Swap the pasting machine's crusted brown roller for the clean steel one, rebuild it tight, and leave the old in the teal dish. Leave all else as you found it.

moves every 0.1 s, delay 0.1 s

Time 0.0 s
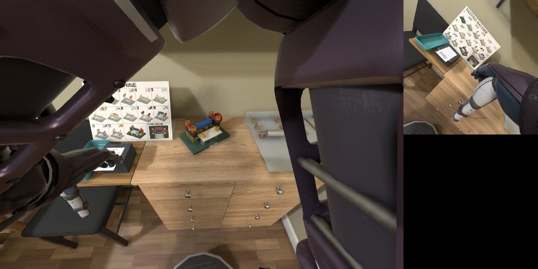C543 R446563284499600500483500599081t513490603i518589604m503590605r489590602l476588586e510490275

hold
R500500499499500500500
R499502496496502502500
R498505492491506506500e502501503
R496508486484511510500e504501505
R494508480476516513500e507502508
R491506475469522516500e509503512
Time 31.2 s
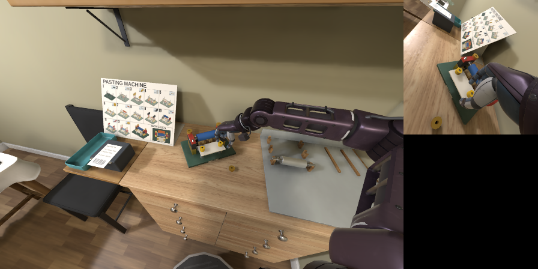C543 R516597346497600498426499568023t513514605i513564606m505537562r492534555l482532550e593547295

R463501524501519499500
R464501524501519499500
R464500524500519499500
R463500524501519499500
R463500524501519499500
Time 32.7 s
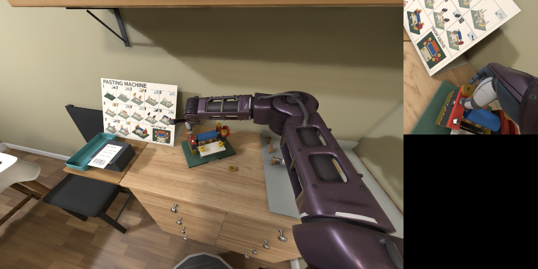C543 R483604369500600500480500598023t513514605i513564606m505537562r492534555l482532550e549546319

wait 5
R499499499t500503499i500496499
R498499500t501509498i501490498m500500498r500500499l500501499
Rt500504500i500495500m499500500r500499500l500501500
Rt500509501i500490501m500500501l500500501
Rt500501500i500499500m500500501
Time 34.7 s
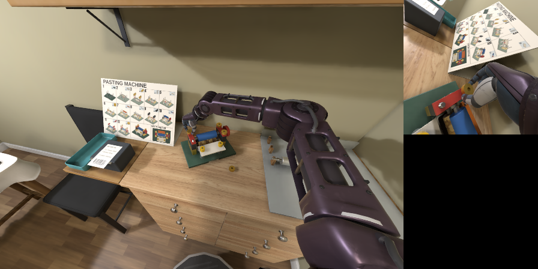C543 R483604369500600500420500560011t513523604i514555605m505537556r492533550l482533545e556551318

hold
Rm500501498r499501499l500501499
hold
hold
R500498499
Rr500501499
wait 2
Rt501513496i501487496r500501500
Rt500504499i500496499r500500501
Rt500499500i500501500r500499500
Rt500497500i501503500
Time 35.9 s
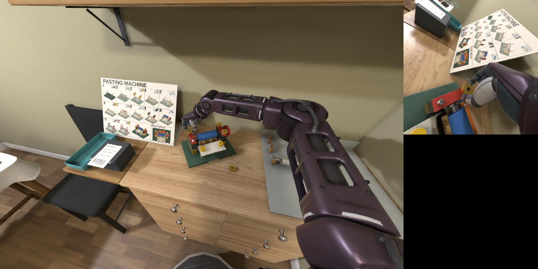C543 R483603369500600500418500557012t513522604i513556605m505538553r492535547l482535543e556551318

Rt500494500i501505500
Rt500491500i500509500m500499504r500499502l500499503
Rt499494500i499506500m500500505r500500505
Rm500500505r500500504
Rm500500505l501498503
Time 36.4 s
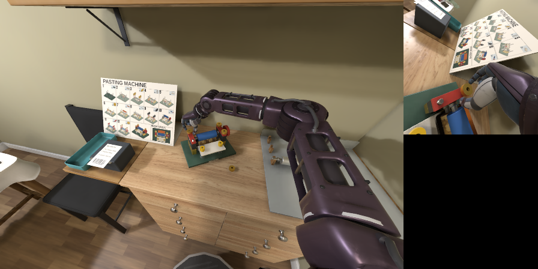C543 R483603370500600500418500557025t513514604i513565605m505537556r492534550l482534546e556551318

Rm500500504r500500502l501499503
Rm500500503
Rr500500502
Rr500500502l500500501
Rl500500501
hold
Rr500500501
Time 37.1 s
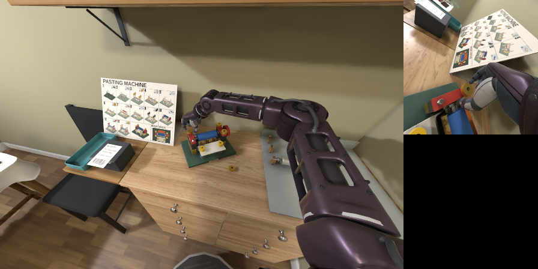C543 R483603370500600500418500557025t512513604i513565605m505537562r492534555l482533550e556551318

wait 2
R494500507500501499500
R490501515500503499500
R487501517500504500500
R489500512500504500500
R488499508500504500500t501505500
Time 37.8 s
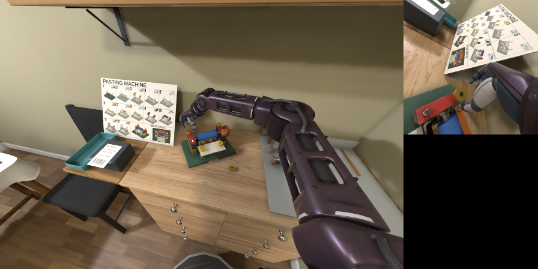C543 R480603375500600499420501560031t511508604i513565605m505537562r492534556l482533550e550552319

R486499504501504500500t503508501
R485499498501504501500t504509501
R487499493500503501500t507509501
R491499489500503500500t509506500
R496500486500504500500t510501500
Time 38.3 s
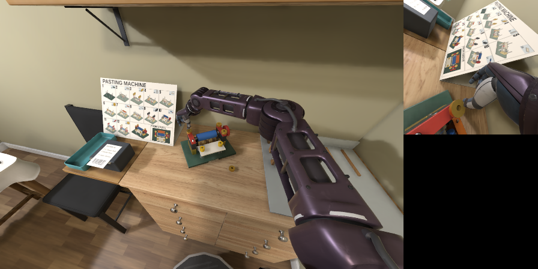C543 R475603376500600500423500564020t508519604i513565605m505537562r492534556l482533550e545551319

R503500486500504500500t508496500
R508500487500504500500t505493501
R512500491500504500500t502491501
R514501495500504500500t499489501
R514501501500504500500t495488501e509495498
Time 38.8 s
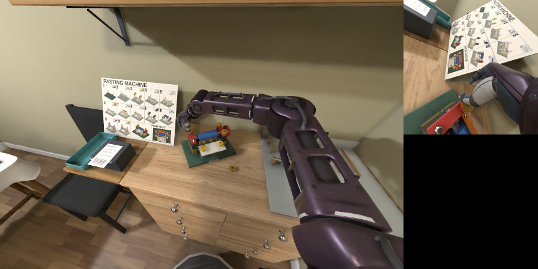C543 R478603371500600500428500569018t521520604i513565605m505537562r492534556l482533550e550549319

R512500506500504499500t493490501e504497499
R508499511500504499500t492493500e499499500
R502500513500503500500t490499500e493502502
R496500513500503500500t490504500
R491500510501503500500t492508500
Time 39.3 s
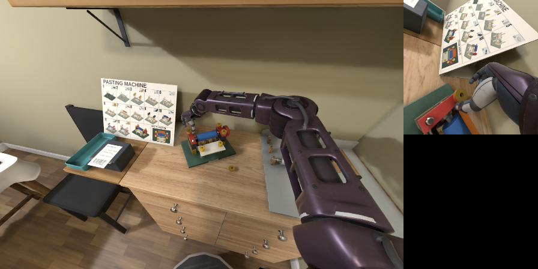C543 R481603376500600499433501574035t514503605i513565605m505537562r492534556l482533550e550549319

R488499506501504500500t496510500
R487499501501504500500t501508499
R488499496500504500500t504508500
R490499491500504500500t507507500
R494499487500504500500t509504501
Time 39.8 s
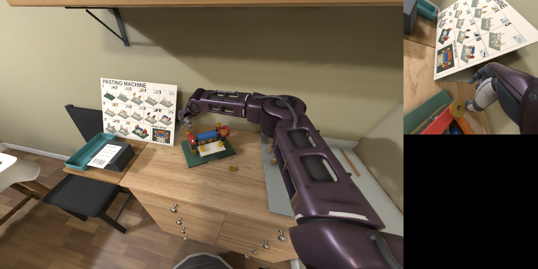C543 R477603378500600500438500578024t504515603i513565605m505537562r492534556l482533550e544549319

R499499484500504500500t511500501
R505500485500504500500t510494501
R510501487500504500500t508489502
R514501493500504500500t503486502
R515501499500504500500t499485502
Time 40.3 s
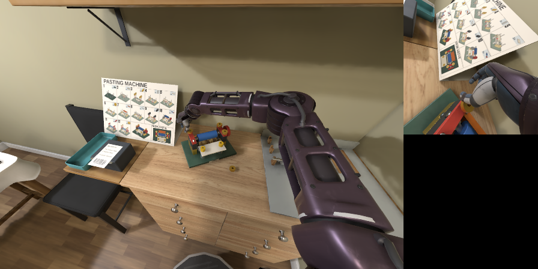C543 R478603372500600500443500582016t520522603i513565605m505537562r492534556l482533550e548546319

R513501504500504500500t495487501
R510501509500504499500t493491500
R505501512500503499500t492496500
R500500513500503500500t491502500
R495500511500503500500t490508500
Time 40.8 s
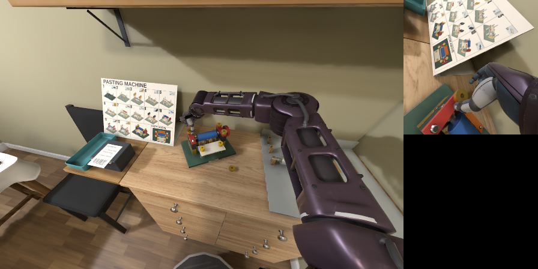C543 R482603376500600500448500586038t518501604i513565605m505537562r492534556l482533550e549546319

R491500509500504500500t492512500
R487500504501504500500t497514500
R487499499501504500500t502515500
R489499493500503500500t507513500e493494500
R492499488500504500500t510508500
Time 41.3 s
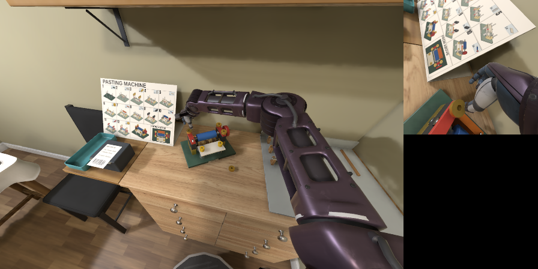C543 R478603379500600500454500589024t503514603i513565605m505537562r492534556l482533550e544547319

R496500485500504500500t511502501
R501500484500504500500t511496502
R507501486500504500500t508490502
R512501490500504500500t505486502
R514502495500504499500t500483502
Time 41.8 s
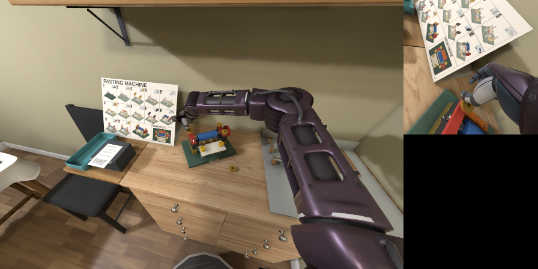C543 R479602373500600500459500591012t520526603i513565605m505537562r492534556l482533550e546544319

R515502501500504499500t495484502
R512501507500504500500t493486501
R509501511500504500500t492493500
R503500513500503500500t491500500
R497500513500503500500t489506500
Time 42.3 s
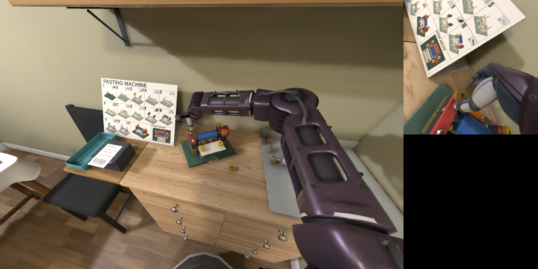C543 R483603376500600500466500594038t519501604i513565605m505537562r492534556l482533550e548544319

R492499510500503500500t490511500
R489500507500504500500t495514500
R487500501501504500500t501515500
R488500495501504500500t506511500
R491500489500504500500t509505501
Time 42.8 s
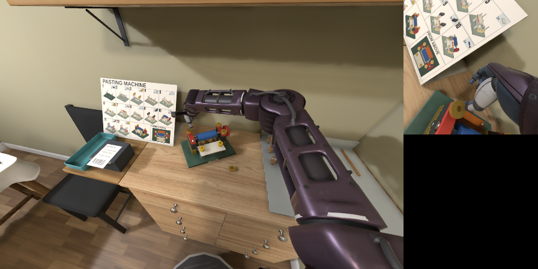C543 R480603379500600500471500596022t504516603i513565605m505537562r492534556l482533550e542545319

R496500486500504500500t509500501
R501500484500504499500t508494502e504494499
R506501484500504500500t505489502e508491498
R512501482500504500500t501486502e513493498
R515501482500503500500t497487501
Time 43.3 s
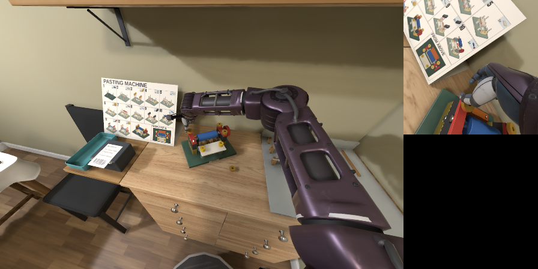C543 R480603374500600500478500598019t519520604i513565605m505537562r492534556l482533550e543543319

R512500488500502500500t494491500
R504500494t496498500
Rt498502500
Rt499503500
hold
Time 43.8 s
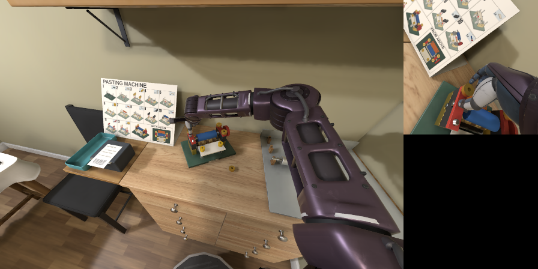C543 R483603370500600500480500598027t513511605i513565605m505537562r492534556l482533550e548542318

hold
hold
Rt500501500
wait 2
R499498498500500499500t500502499i500498500
Rt500508499i501492500m500500499r500500499l500500499
R499498498t500510500i500490501m500500501r500501500l501500500
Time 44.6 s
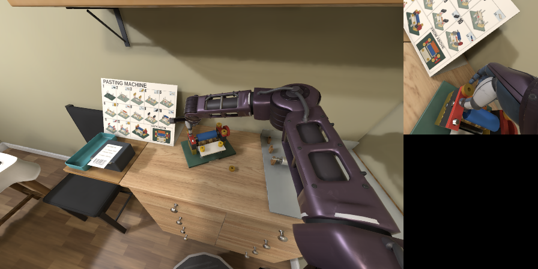C543 R483603370500600500480500598024t513514604i513564605m505537562r492534556l482533550e547542318

Rt500511500i500490500r500501500l500500501
Rt499509500i499495500m500500501r500500501l500500501
Rt499502499i500495498
Rt501509497i502487496m500500498r500500498l500500498
Rt501517494i503480493m500500497l501500498
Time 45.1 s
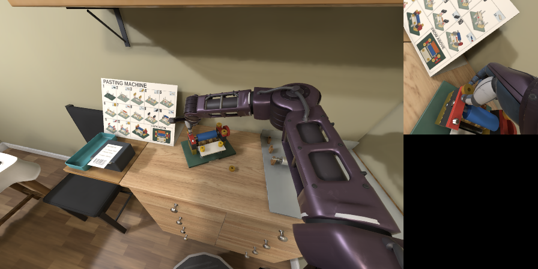C543 R483602370500600500480500598012t513522605i512556605m505537562r492534556l482533550e547541318

Rt501519494i503480493r500500497l501500498
R499499498500497500500t501520494i503480493m500500497r500500498l501500498
R499499498500483500500r500500498
R499499499500469500500m500500497r500500498l500500498
R500499499500460500500i504479492r500500498l500500498
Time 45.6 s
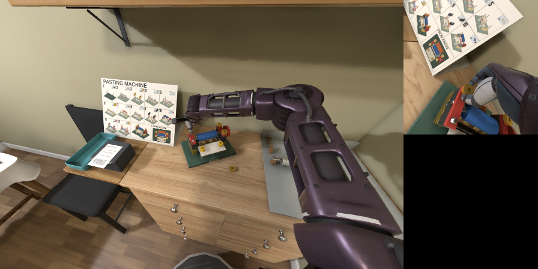C543 R483603369501600499466501594011t513523604i512555605m505537558r492534552l483533547e549542318

R500499499501458500500
R500499499501458501500m500500498r500500498l500500498
R500498499500461501500
R499496499500474501500m500500498r500500498l500501498
R499495499
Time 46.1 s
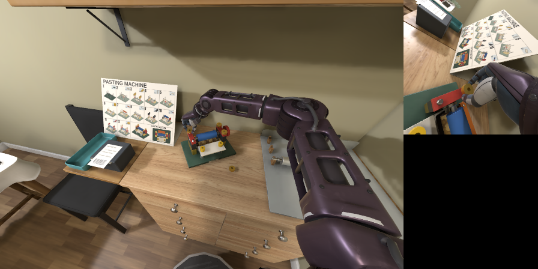C543 R483602369501600500414501551010t512523604i515555605m505537555r492534549l482533544e555549318

Rt503519493m500501498r500501499
hold
hold
R499494499r499501499l500501500e499494500
R501489497
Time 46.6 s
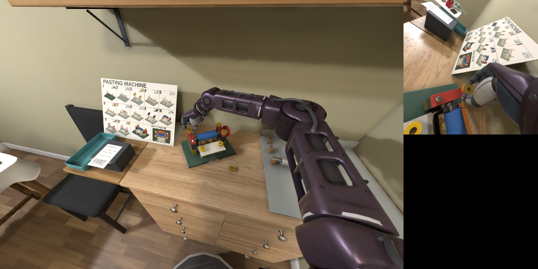C543 R483601370500600500412500548011t513523604i515555605m505538553r492535548l482534543e555551318

R509487488
R518488478
R529492468
R536496461501499500500
R540499457e549494474
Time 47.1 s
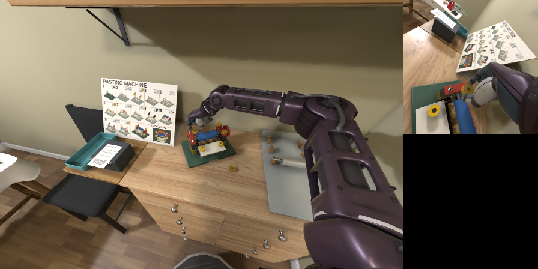C543 R492596360500600500412500548011t513523604i515555605m505538553r491535547l482535543e565546314

R540499457e548497470
R539499457e545499467
R539500457
R539503457
R539509458500499500500
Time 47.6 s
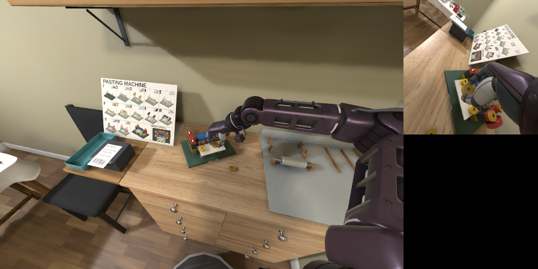C543 R512596340500600502412499547011t513523604i515555605m505538553r491535547l482535543e588545299

R533523465t504519494r500501499
R524538473
R513547485
R505547494e501513499
R500542498e497509505
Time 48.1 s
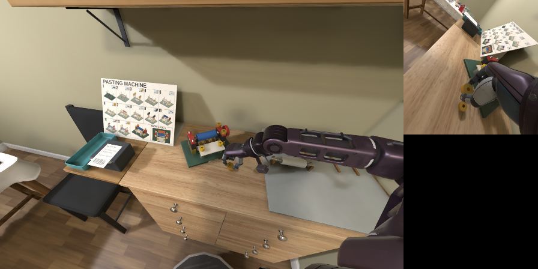C543 R524612327499600502411499546011t516523604i514554605m505538553r491536547l482535543e601553284

R499534499t500520493i502480492
R499524499
R500517499
R500511499
R499508499t501515496i501485495
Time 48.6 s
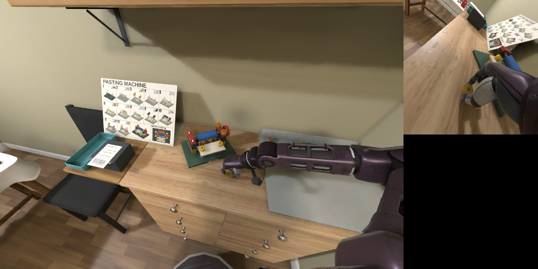C543 R525626327500600502411499546011t515523604i515555605m505538553r491536547l482535543e600557286

R499504500t500505499i500495499
Rt500499500i500501500
Rt500497500i500503500
Rt500495500i501505500
Rt499491500i500509500m500499504r500499504l500500501
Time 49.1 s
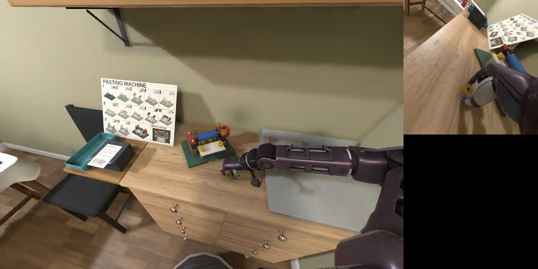C543 R525628327500600502411499546015t515520604i514557606m505538553r491536547l482535543e599558287

Rt499494500i499507500m500498506r500499503l500498505
Rt498497500m500499506r500498505l500499503
Ri499501500m500500505r500500503
Rm500500504r500501503l500500501
Ri499500500r500500502
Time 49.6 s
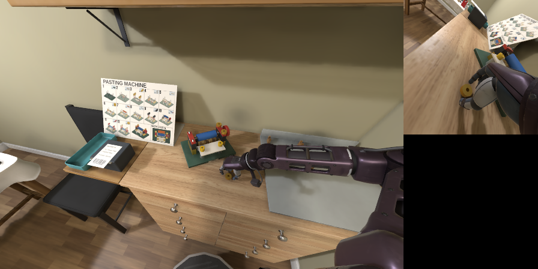C543 R525627327500600502411499546025t513513604i513565606m505536560r492535552l481534546e599558287

Rr500500502
Rl501500501
Rr500500501l501500501
Rr500499501l500500501
Rl500500501
Rl500500501
hold
R498500500l500500501
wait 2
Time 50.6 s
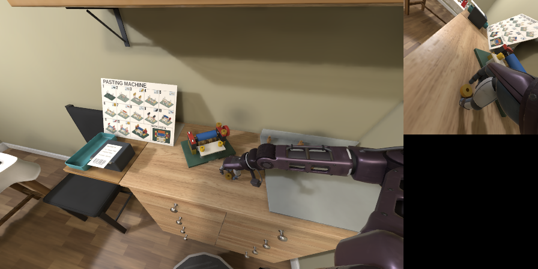C543 R525628327500600502411499546025t513513604i512565606m505536562r492534555l482533550e599558287

hold
R499495499
R499489499
R499479500
R499470500
R499459500
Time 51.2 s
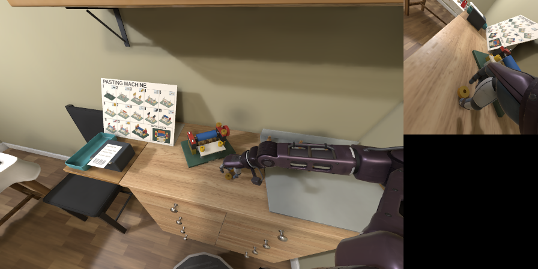C543 R525624327500600502411499546025t513513604i512565606m505536562r492534555l482533550e600557286

R499453501
R498457506
R498463512500501500500t500501500i500498500
R498473517499506500500i500499500
R498481521499512500500e494489508
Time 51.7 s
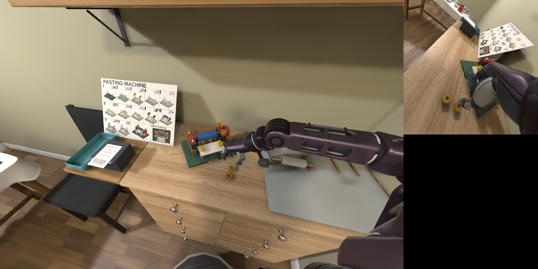C543 R524603330500600502412499547024t513514604i512565606m505536562r492534555l482533550e601551284

R498488525500517500500
R498492529500518500500
R497496533500519500500
R497499535500519500500
R497500537500519499500
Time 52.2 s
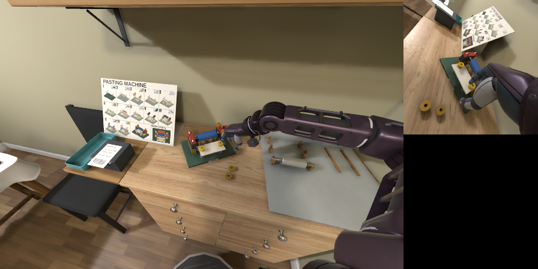C543 R524597343500600501427499568024t513514604i513564606m505536562r492534555l482533550e597547290

R498500537500518499500
R498499537500518500500e481494519
R498500536500518500500
R498500532500517500500
R498503526500515500500
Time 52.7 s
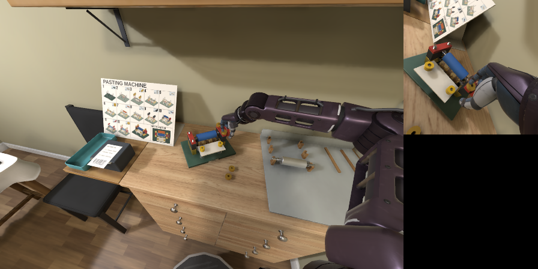C543 R523597361500600500452500588024t513514604i513564606m505536562r492534555l482533550e587545300

R499508516501509500500
R499513507
R499513501
R499509499
R499505499
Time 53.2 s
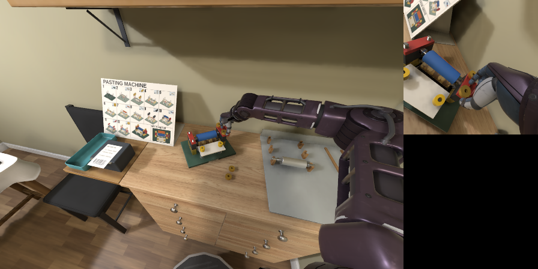C543 R523602369500600500465500594024t513514604i513564606m505536562r492534555l482533550e582547304

hold
hold
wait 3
R500498498
hold
hold
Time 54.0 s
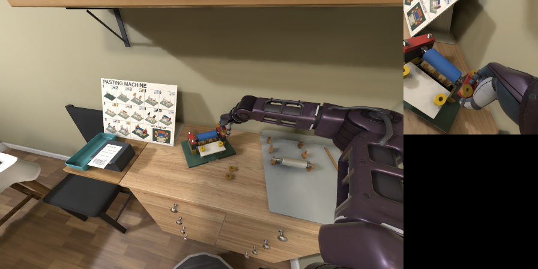C543 R523603369500600500465500594024t513514604i513564606m505536562r492534555l482533550e582547304

hold
R499500499
R499501499
hold
R499501499
R499502499
R499502499
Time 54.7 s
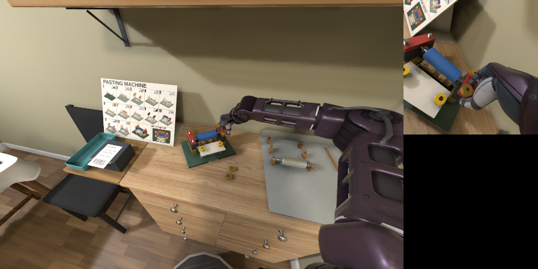C543 R523603369500600500465500593024t513514604i513564606m505536562r492534555l482533550e582548304

R499502499
R499502499
R499499499
hold
hold
hold
